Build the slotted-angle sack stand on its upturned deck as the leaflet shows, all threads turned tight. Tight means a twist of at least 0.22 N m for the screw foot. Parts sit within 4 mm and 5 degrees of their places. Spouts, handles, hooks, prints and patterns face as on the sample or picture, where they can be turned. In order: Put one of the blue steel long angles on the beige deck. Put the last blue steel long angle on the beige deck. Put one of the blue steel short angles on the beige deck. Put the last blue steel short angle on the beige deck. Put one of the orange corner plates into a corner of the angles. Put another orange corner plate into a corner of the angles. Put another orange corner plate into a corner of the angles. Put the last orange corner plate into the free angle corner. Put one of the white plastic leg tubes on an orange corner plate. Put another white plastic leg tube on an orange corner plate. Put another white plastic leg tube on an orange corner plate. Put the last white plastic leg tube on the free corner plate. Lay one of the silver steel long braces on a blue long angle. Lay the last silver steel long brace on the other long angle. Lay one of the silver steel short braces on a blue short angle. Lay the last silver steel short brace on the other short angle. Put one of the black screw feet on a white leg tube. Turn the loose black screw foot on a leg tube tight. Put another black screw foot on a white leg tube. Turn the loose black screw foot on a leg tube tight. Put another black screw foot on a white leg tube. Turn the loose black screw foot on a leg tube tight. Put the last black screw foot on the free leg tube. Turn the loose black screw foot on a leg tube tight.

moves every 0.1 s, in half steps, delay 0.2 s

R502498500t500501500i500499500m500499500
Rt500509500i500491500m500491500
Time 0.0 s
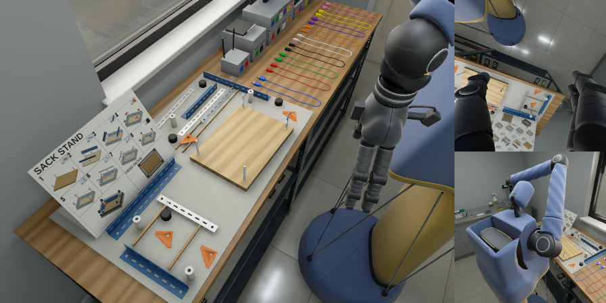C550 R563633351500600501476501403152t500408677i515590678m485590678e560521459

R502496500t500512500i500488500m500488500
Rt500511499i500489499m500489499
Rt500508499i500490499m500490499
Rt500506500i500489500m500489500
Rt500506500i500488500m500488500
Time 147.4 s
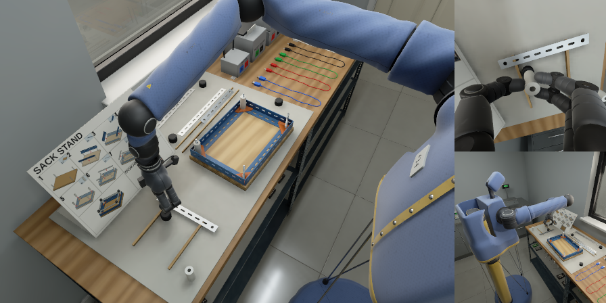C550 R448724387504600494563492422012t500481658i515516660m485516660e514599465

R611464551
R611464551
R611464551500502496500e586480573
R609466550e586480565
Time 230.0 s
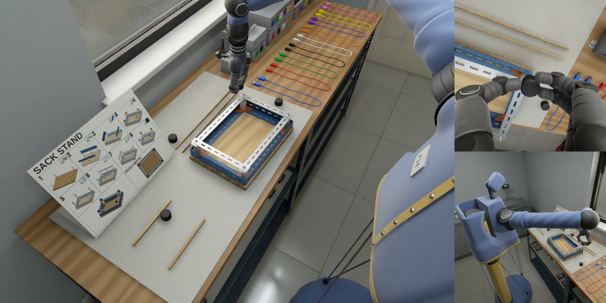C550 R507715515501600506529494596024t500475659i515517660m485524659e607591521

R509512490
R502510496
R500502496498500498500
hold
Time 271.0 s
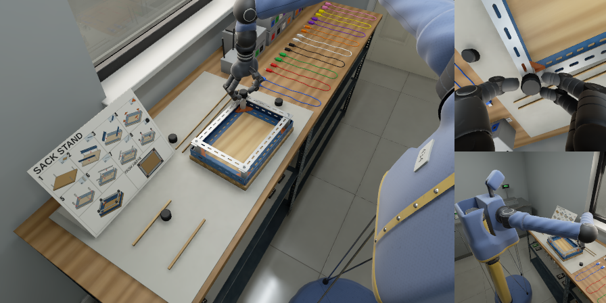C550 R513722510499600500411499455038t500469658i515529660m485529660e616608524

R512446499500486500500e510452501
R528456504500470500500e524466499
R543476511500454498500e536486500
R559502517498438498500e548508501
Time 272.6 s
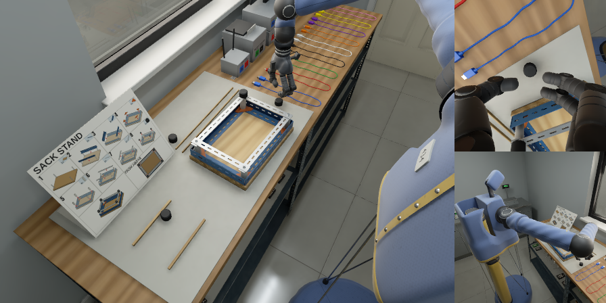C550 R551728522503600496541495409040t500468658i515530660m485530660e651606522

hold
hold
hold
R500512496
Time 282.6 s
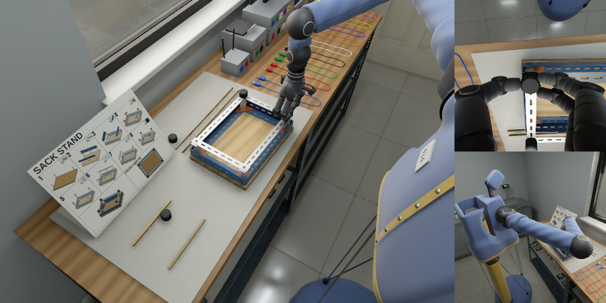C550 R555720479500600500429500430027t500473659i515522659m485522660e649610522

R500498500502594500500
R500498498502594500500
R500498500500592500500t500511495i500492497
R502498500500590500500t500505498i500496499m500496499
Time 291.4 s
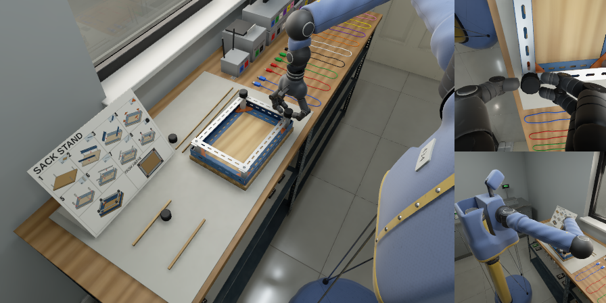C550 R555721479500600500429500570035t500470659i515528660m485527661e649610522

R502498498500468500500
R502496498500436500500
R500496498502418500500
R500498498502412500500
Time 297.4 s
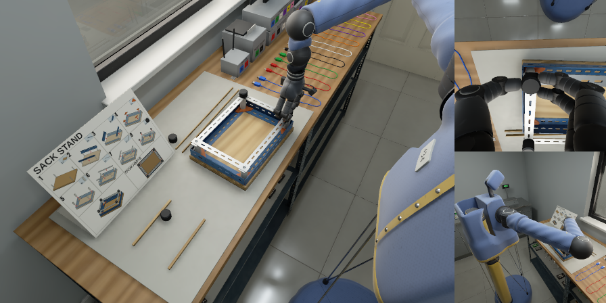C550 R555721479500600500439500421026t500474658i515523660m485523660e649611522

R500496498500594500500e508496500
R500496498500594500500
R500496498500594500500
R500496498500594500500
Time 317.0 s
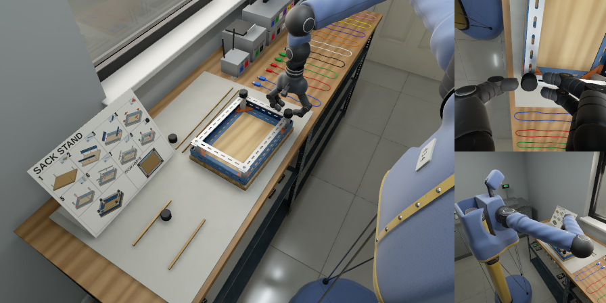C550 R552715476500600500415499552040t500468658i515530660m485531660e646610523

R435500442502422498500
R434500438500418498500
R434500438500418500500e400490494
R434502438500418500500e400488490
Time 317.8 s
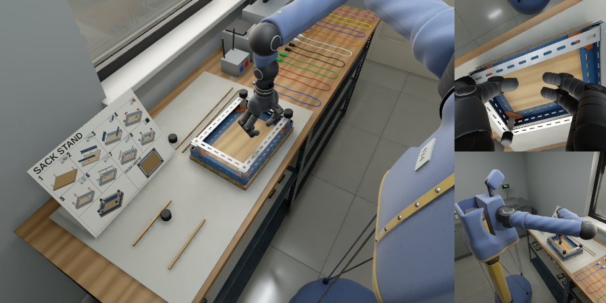C550 R525716453501600502418502443040t500468658i515530660m485531660e601611521

R432498438500418500500e412500471
R437502440500422498500e416494469
R437498442498424498500e412452465
R437502442498424498500
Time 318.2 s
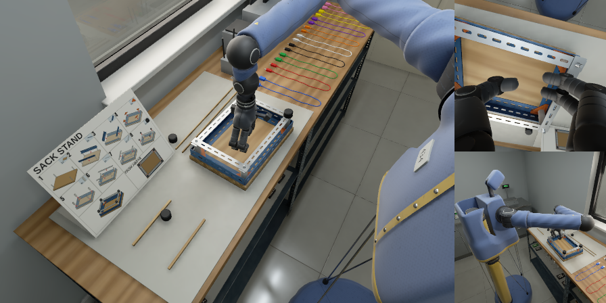C550 R512717442502600502460503408040t500468658i515530660m485531660e579612515

R437498444500424500500e405398446
R435498442500420500500e404390436
R429500440500412500500e408428434
R432502438498416496500e421480441
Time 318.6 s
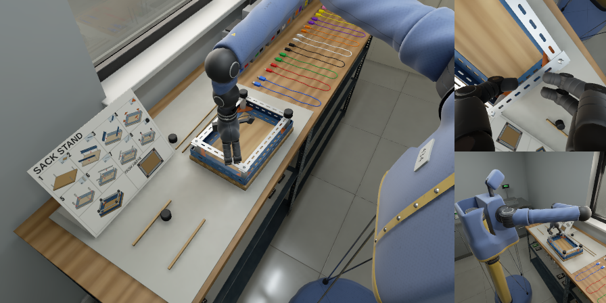C550 R496718428503600502522502402040t500468658i515530660m485531660e558600505

R433498440498418498500e431490446
R435502440498418498500e431494442
R435500440498418498500e434490438
R433500440498418498500
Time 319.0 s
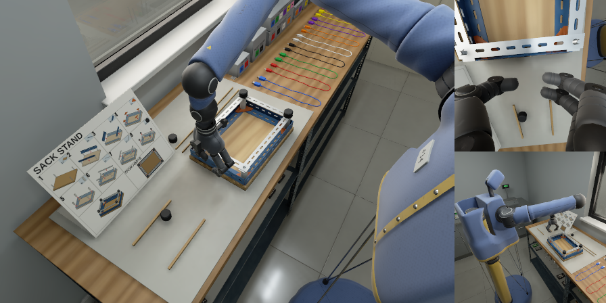C550 R482718417503600503571500430040t500468658i515530660m485531660e538589490

R434500438498418498500
R431498440498418498500
R433500440498418498500e442486426
R435500440498420498500e444484423
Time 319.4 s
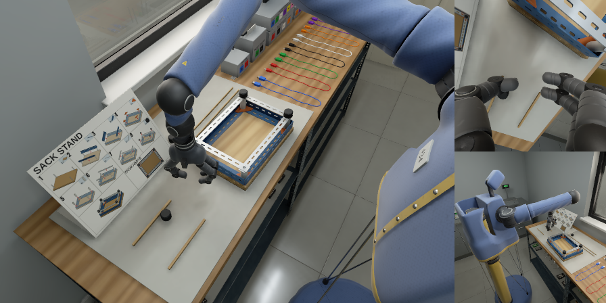C550 R468719404503600504599497485040t500468658i515530660m485531660e523586475

R439502442498422498500e450502431
R445508449498430500500e459514440
R452516457498440500500e463512442
R466530468500456500500e471520454
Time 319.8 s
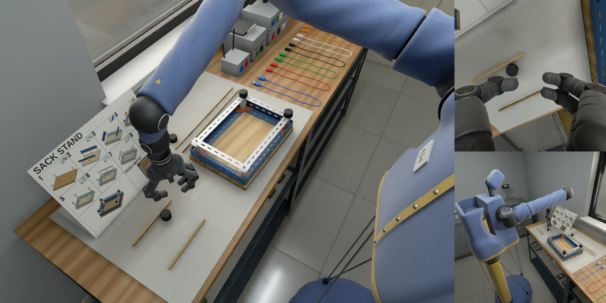C550 R453720391504600504589494545040t500468658i515530660m485531660e511584459

R479542479500474500500e476530467
R493546490500488500500
R498530496500496502500
R502516498
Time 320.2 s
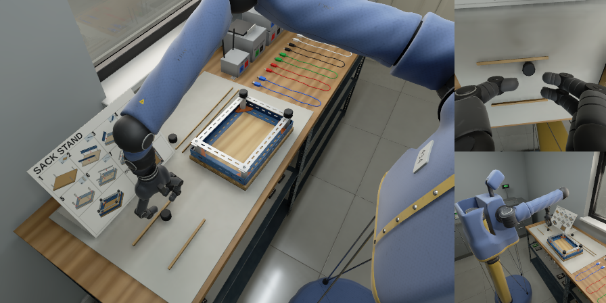C550 R443727383504600505563493578040t500468658i515530660m485531660e504587448

R502504498
hold
hold
R502512502
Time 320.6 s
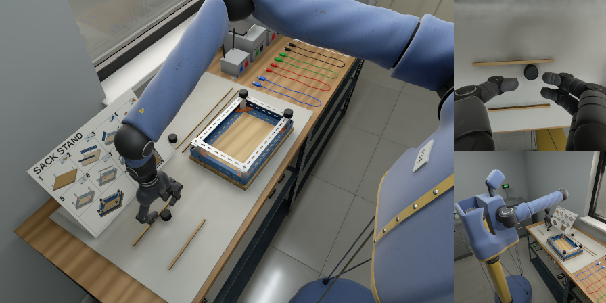C550 R443732383504600505561494579040t500468658i515530660m485531660e504590447

R502530504
R502548504
R502556502t500506500i500496500m500495500
R502546500i500495500
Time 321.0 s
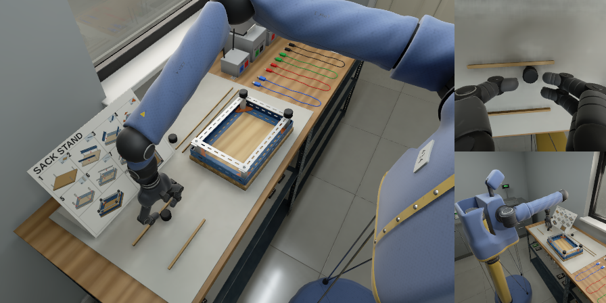C550 R443736383504600505561494579040t500468658i515530660m485531660e503593447

R502528498t500505500i500495500m500495500
R502512498t500503500i500495500m500495500
Rt500499500i500495500m500498500
Rt500497500i500495500m500500499
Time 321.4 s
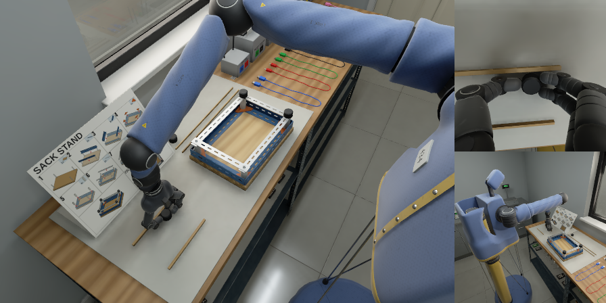C550 R443746384504600505561494579030t500473658i515525660m485526660e502600446

Rt500501499i500498499m500497499
Rt500508496i500496497m500493497
Rt500509496i500496497m500492497
Rt500509496i500495497
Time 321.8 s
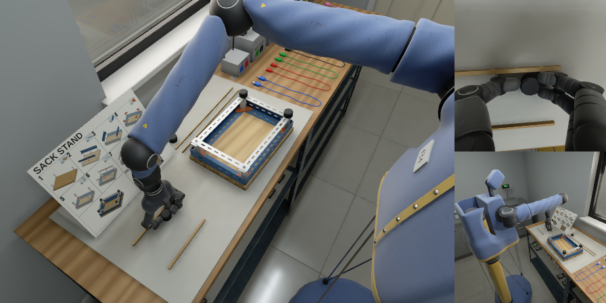C550 R443746384503600505561494579028t500472658i515522660m485524660e502600447

Ri500494498m500492497
Rt500511496i500492497m500490496
hold
R500494498t500512496i500491497m500489496
R500484498500498500500t500512495
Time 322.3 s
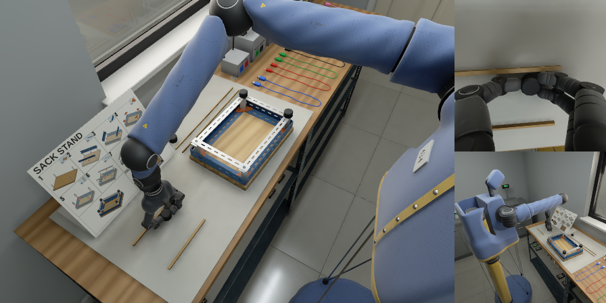C550 R443746384503600505561494579026t500474658i515522659m485523660e502600447

R504472502i500490496m500488495
R509460517500492500500
R516454537500484500500t500512494
R526454564500472500500m500487494
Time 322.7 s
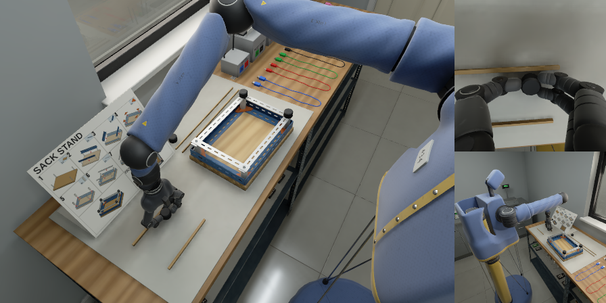C550 R443743384503600505561494579026t500475658i515522660m485523660e503598447

R535456586500464500500t500513494i500489495e545446561
R540454601500458498500m500486494e554442569
R544450609500454498500t500514493i500488494m500486493e562442572
R544448611500452498500e568442572
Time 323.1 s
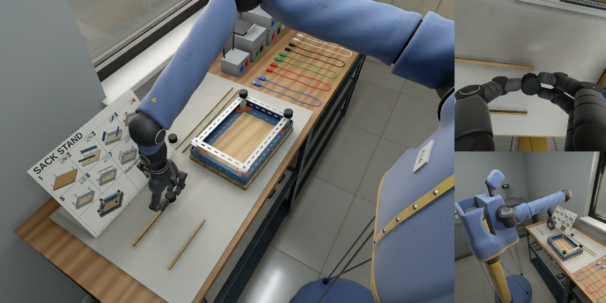C550 R448734398502600505544495590026t500475658i515522660m485523660e510587458

R544450609500452498500i500488495e570446568
R542450607500454500500e572450562
R538456600502458500500e571460556
R535462584502464498500e567494560
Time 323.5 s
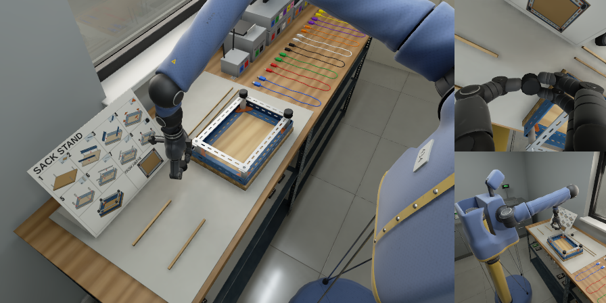C550 R457723422500600505510495599025t500475658i515522660m485523660e526574475

R528466568502470498500e562522564
R521482553502478498500e549534551
R514494537502484498500e528526530
R507504516e511514513
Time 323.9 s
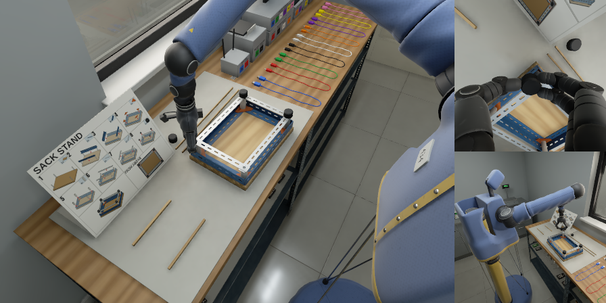C550 R464716440499600505484495599025t500475658i515522660m485523660e542570489

R502510502500498500500e500510504
R502510498
R502500498
R502498498502500500500
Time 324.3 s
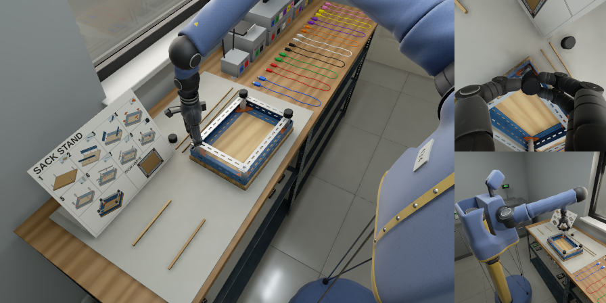C550 R466716448499600505474495596025t500475658i515522660m485523660e546573493

hold
R502496496
hold
hold
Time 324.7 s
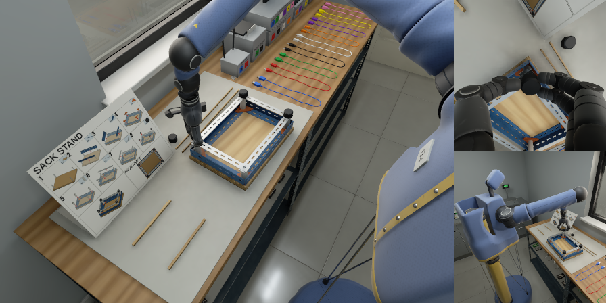C550 R466717448499600506474494596025t500475658i515522660m485523660e545574493

hold
R502500496
R504502494
R504504492
R502504494
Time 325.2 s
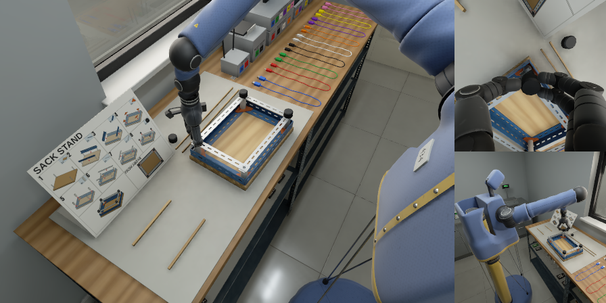C550 R467717448499600506474494596025t500475658i515522660m485523660e545574493

R502504496
R502504498
R500504498
R500504498
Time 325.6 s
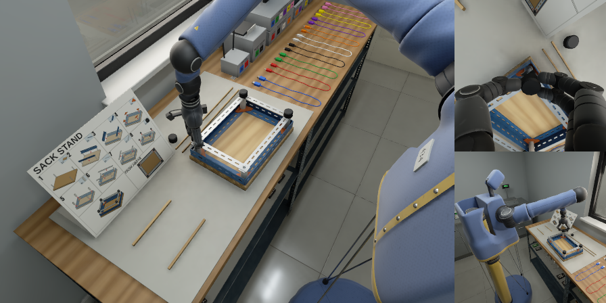C550 R467718447499600506474494596025t500475658i515522660m485523660e545575493

R502504498
R502504498
R500504496
hold
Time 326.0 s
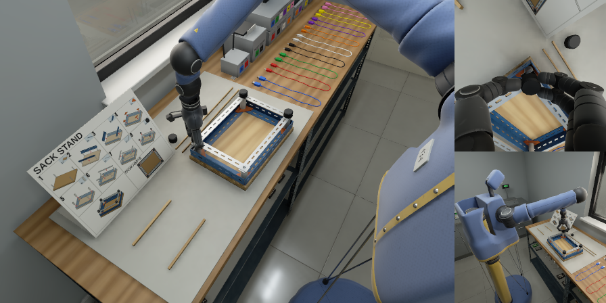C550 R467720447499600506474494596025t500475658i515522660m485523660e545576493

R502496498
hold
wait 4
R500498496498532500500
R500498496496566502500t500512495i500490495m500487494
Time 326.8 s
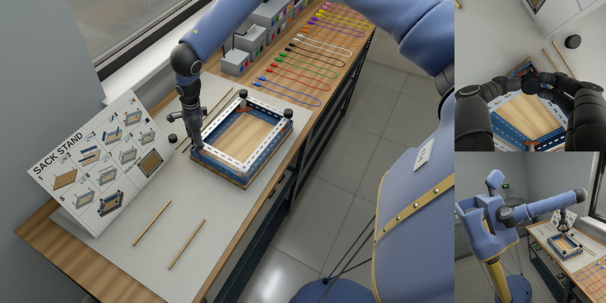C550 R467721447499600506474494596025t500475658i515522660m485523660e544576492

R500498498496586502500t500510496i500491496m500489495
R500498498496596502500t500509496i500492496m500490495e507534512
R500498498496600502500t500508496i500493496
R500498498496600504500i500494497m500491496
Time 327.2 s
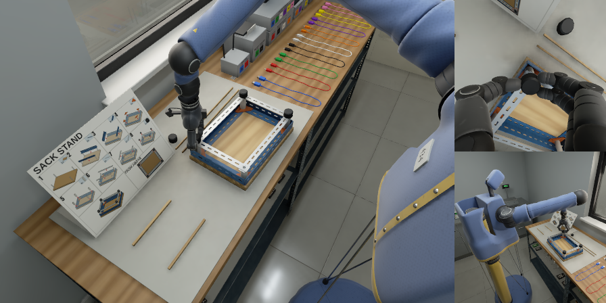C550 R467721447501600504515496599025t500474659i515521660m485523660e545580494

R500498496496600504500e517534519
R500498498496598504500
R500498498498596504500
R500498498500596502500e513530511
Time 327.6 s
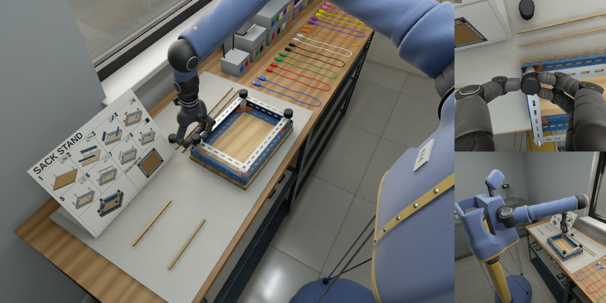C550 R467721447501600501579498561026t500474659i515521660m485523660e548587498

R500498498500598502500t500509496
R500498498500596502500
R500498498500596502500t500510496m500490496e508524508
R500498498500596502500
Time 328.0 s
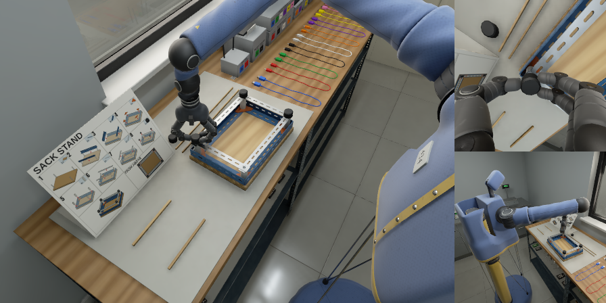C550 R467721447500600500600500492026t500474659i515522660m485523660e551593500

R500498498500596502500i500493497
R502498498500596502500t500509495
R502498498500596500500
R502498500500596500500
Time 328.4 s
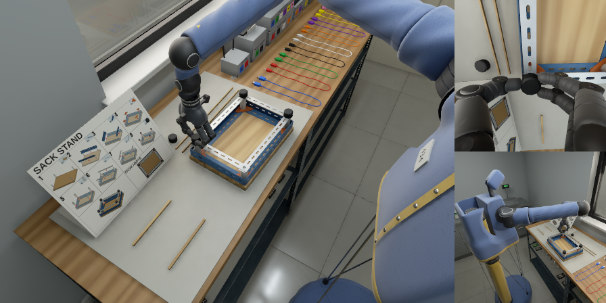C550 R467721447500600499576500434026t500474659i515522660m485523660e553598502

R502498498502596500500
R502498498502596500500
R502498498502596500500
R502498498502598500500e496502500
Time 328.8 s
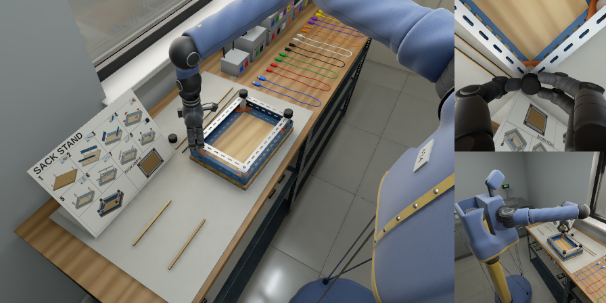C550 R467721447500600499504499400026t500474659i515522660m485523660e555604503

R502498498500598500500
R502498498500596500500
R502498500500596498500
R502498498500596498500e496514498
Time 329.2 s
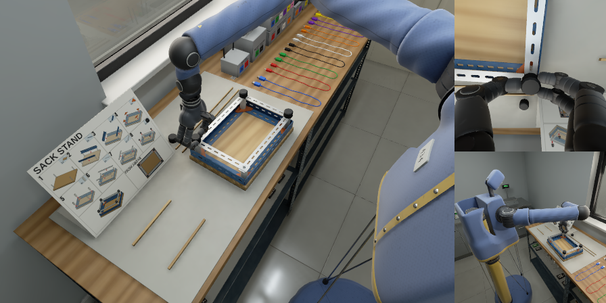C550 R467721447499600500435499424026t500474659i515522660m485523660e555606504

R502498498502596500500
R502498498502596500500
R502498498500596498500e498516498
R502498498500592498500t500504498i500497499m500495498e492488496
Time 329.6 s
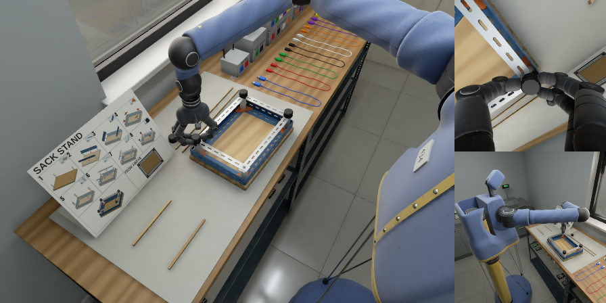C550 R467721447499600500401499486026t500474659i515522660m485523660e555610504

R502498498500588498500t500499500i500500501m500500501
R502498498500562500500t500498500i500502500m500502500e490448495
R502498498500528500500t500497500i500503500m500503500
R502494498500506500500t500497500i500503500m500504500
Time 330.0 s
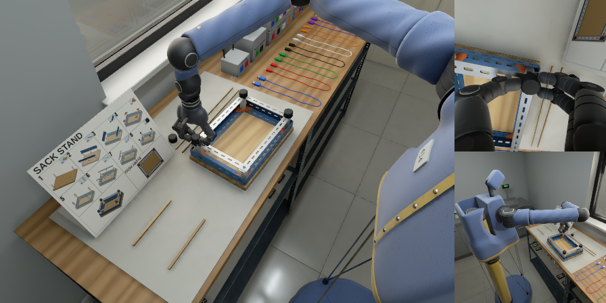C550 R467721447500600501411499546026t500474659i515522660m485523660e555610503

Ri500503500m500503500
hold
Ri500502500
R500496496500492500500
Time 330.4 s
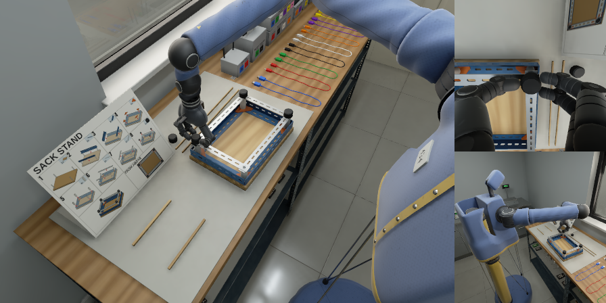C550 R467721447500600500423500563033t500471659i515525660m485527660e554603503

R500496496500462500500t500501500e498488500
R500498498500432500500
R500496500500414500500
R502498500500406500500e498486498
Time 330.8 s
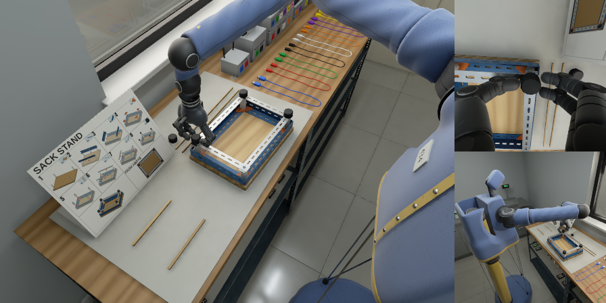C550 R467721447500600500415500553035t500470659i515527660m485528660e553602502

R502496498500404500500
R502496498502404500500e494480496
R500496498502404500500
R500496498500404500500e494482496
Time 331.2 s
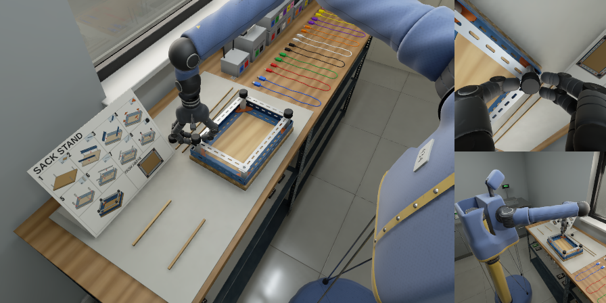C550 R467721447500600500401500487034t500471659i515528660m485528660e553598502

R500498498500404500500
R500496498500404500500e494480494
R502498496500404500500
R500496496500404500500e494478492
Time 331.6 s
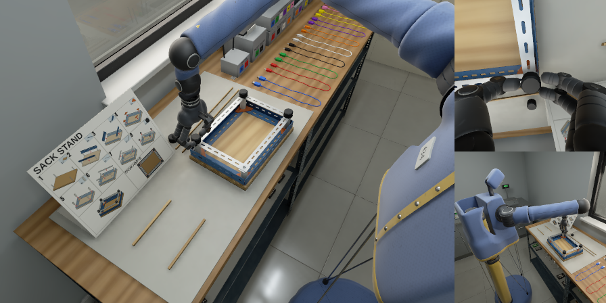C550 R467721448500600500435500424034t500471659i515528660m485528660e552593501

R500496498502404500500
R500496498502404500500
R500494498500404500500e490478491
R500496498500404500500
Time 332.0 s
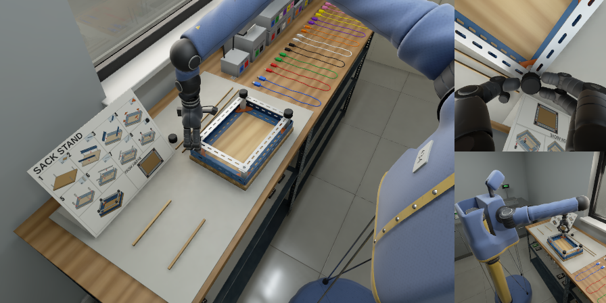C550 R467722447500600500493500400034t500471659i515528660m485528660e550588499

R498496496500404500500e489476487
R500500496500406500500
R500496496502406500500
R500496496502404500500e489474487
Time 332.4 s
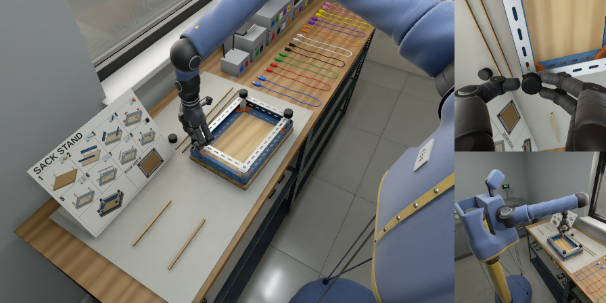C550 R467721448500600500561500421034t500471659i515528660m485528660e548582497

R500496496500404500500
R502496496500402500500e489474485
R502498498500400500500
R500496496500400500500e487472481
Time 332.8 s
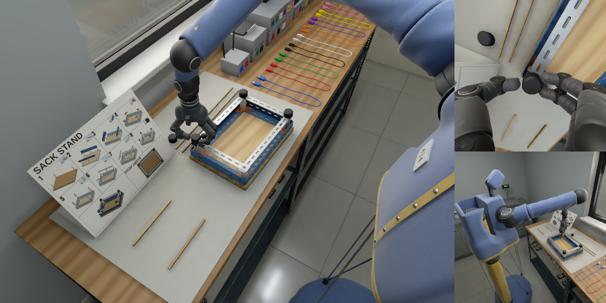C550 R466721447500600500600500491034t500471659i515528660m485528660e546576494

R502496496500400500500
R502494496502400502500
R502496496502400500500e485472479
R502498496500400500500
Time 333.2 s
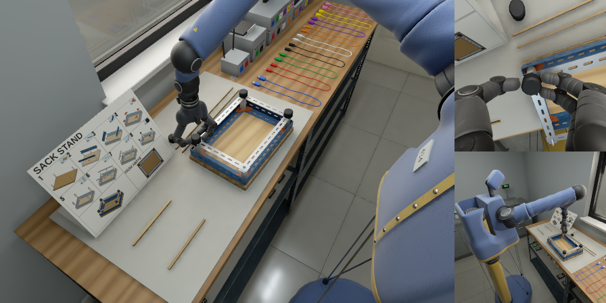C550 R467721447500600500578500562034t500471659i515528660m485528660e544569490

R502498496500400500500e483472475
R502496496500400500500t500502500i500498500m500498500
R502494498500406500500t500505500i500495500m500495500e494498496
R502496498502414500500i500495500m500495500e511532523
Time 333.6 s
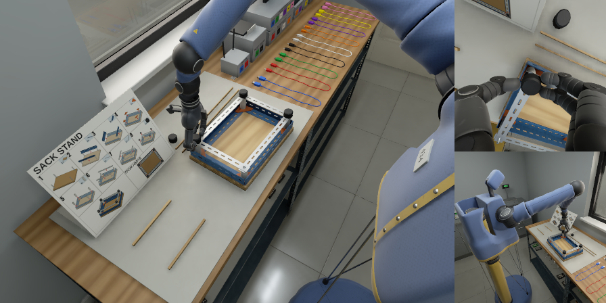C550 R467722447500600500514500599034t500471659i515528660m485528660e541562485

R502498500500440500500t500499500i500495500m500500499
R502500500500474500500i500495499m500501499
R500498498500514500500t500501498i500499499m500498499e505528516
R502498496500554500500t500505497i500499498m500495499
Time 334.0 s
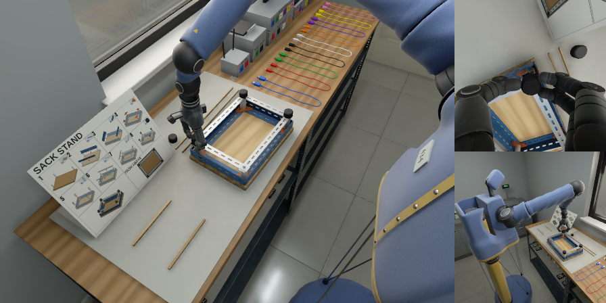C550 R467721447500600500454500589028t500473659i515523660m485524660e541564486

R502498498500580500500t500507497i500498498m500494498
R500496498500592500500i500497499
R500496496500596500500t500507498i500496499m500495499
R500496496500598500500m500495498
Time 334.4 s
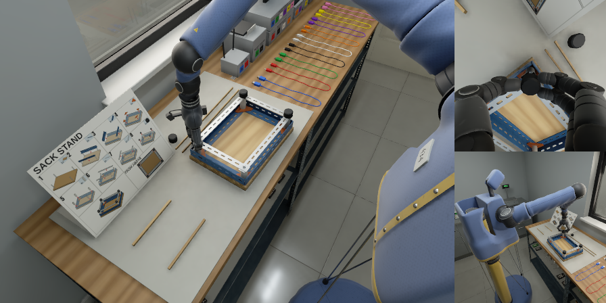C550 R467721447500600500485500599027t500473658i515522659m485523659e544569490

R500498498500598500500m500494498e509534517
R500498498500600500500i500495498
R500498498500600502500
R500498496500598502500e509532515
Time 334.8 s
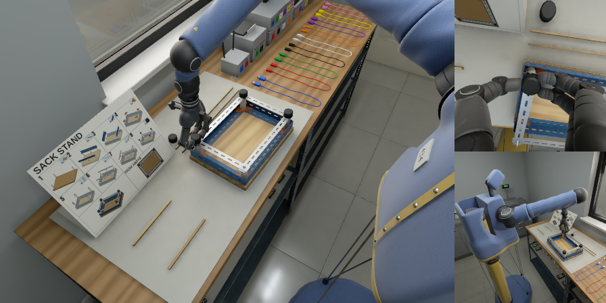C550 R467721447500600500555500583026t500474658i515522660m485524660e546576494

R500498496500598500500
R500498496500598500500
R500498496500598502500e509530511
R500498496500598502500
